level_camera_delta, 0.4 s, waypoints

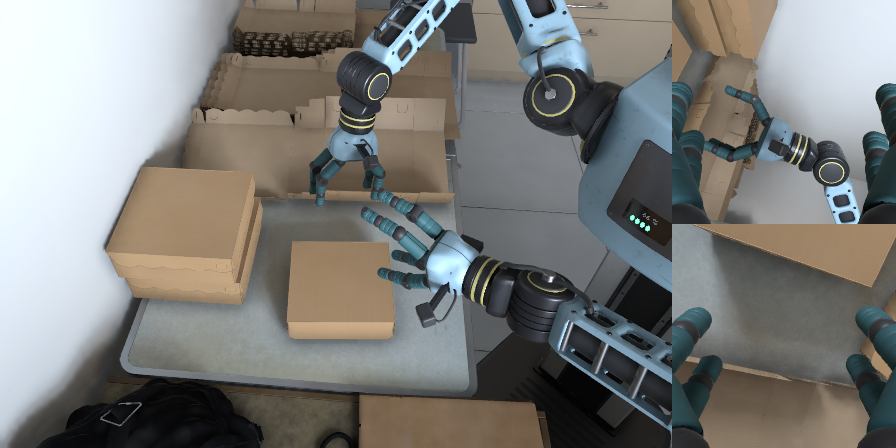R 20 706 718, -12 98 -15, -93 -17 -31, 91, tips 19 -54 131, 19 53 131, -19 53 131, -19 -53 131. L 73 580 498, -77 17 61, -22 -97 -2, 112, tips 19 66 131, 19 -66 131, -19 -66 131, -19 66 131. Camera 842, 0 74 67, 100 -1 0

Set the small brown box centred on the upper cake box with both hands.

R510546499489535493501t500500499i500501500m500501500r500499500 L486614435483453481500t500500500r500500500
